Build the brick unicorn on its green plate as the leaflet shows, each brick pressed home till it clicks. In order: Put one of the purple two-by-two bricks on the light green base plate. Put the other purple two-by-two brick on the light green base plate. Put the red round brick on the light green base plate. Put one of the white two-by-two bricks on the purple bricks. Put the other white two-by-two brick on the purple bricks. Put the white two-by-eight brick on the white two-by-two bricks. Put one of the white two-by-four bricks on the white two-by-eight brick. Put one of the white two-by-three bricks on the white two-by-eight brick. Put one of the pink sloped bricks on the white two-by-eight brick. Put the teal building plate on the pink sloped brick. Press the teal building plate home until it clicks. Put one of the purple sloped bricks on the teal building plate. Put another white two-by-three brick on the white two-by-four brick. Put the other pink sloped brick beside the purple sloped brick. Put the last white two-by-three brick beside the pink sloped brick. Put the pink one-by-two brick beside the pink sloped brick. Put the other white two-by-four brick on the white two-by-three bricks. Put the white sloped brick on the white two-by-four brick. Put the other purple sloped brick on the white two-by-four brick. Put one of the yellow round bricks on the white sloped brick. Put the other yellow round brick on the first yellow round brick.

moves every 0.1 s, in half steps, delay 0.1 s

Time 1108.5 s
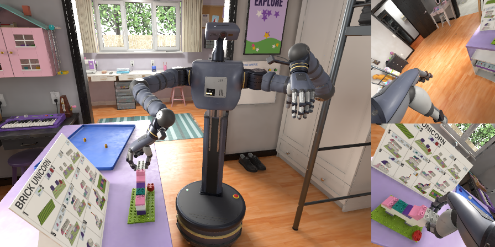C521 R457618435499600499401499486026t515526624i523566625m506566625r490543556l478542551e445556510 L599561442500600500519500598096t515512623i521394624m504394625r487393622l472396602e661556502

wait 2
Rt502520494i499490497m500490496
R500500500t500505499i500498499m500498499
R500498500t500499500i500501500m500501500
Rt500498500i500502500m500502500
R500496500t500497500i500503500m500503500
R500492500t500496500i500505500m500505500r500500501l500500501
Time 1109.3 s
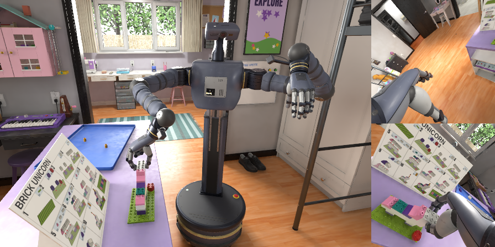C521 R457618436499600499401499486031t515523624i523568626m506569625r490543556l478542551e445556510 L599561442500600500519500598096t515512623i521394624m504394625r487393622l472396602e661556502

R499484502t500490500i500511500m500510500r500498503l501498503
R499476502t500492500m500509500r500499503l501498506
R500464500r500498506l500499503e497476501
R500454500t501499500l501498503
R500456500r500500503l501498503
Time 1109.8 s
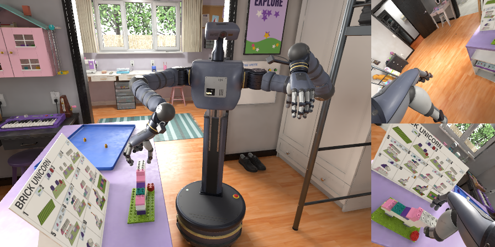C521 R457611436499600499401499486051t514514624i523580626m506580625r490541562l478540556e445553510 L599560442500600500519500598096t515512623i521394624m504394625r487393622l472396602e661556502

R500468500r500500502
R498484499r500500502
Rr500500502l500501501
R500498500
Rr500500501
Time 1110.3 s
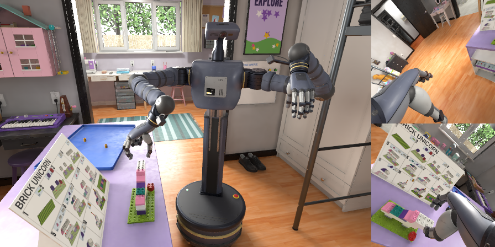C521 R457605436499600499401499486051t515514624i523580626m506580625r490541565l479539559e444549511 L599561442500600500519500598096t515512623i521394624m504394625r487393622l472396602e661556502

hold
hold
B500500504
B500500516
B500500533
R504500500 L506500502 B500500548
